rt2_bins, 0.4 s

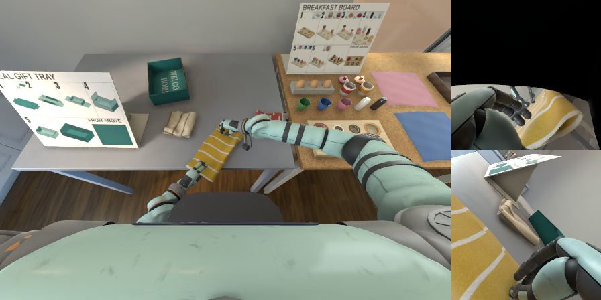R 462 4 817, 15 27 -95, 48 82 31, 6, tips 13 30 105, 18 48 106, 3 49 105. L 280 97 804, 52 -33 -79, -67 42 -62, 46, tips 13 -10 104, 18 -68 105, 3 -69 105. Base. Head 0 60. Camera 93 0 1403, 43 0 -90, 0 -100 0

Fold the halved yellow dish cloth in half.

0 128 128 128 128 128 128 228 128 128 128 128 128 128 128 128 128 139 122 132 128 128 128 113 128 128 128 128 129 128 128 129 128 128 128 128 128 128
